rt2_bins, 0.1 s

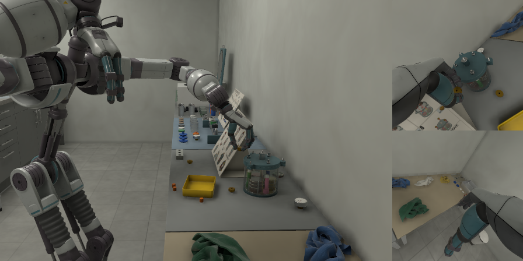R 460 -386 1298, -1 0 -100, 75 -67 -1, 119, tips 21 -14 152, 30 130 154, 6 130 155. L 693 316 976, 0 0 -100, -100 -7 0, 17, tips 22 -39 153, 34 -74 154, 9 -79 154. Base. Camera 953 -1176 1417, -29 93 -24, 95 30 1

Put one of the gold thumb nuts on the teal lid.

0 128 128 128 128 128 128 0 128 128 128 128 128 128 128 128 128 140 132 131 129 127 137 251 128 128 128 128 128 128 128 128 128 128 128 128
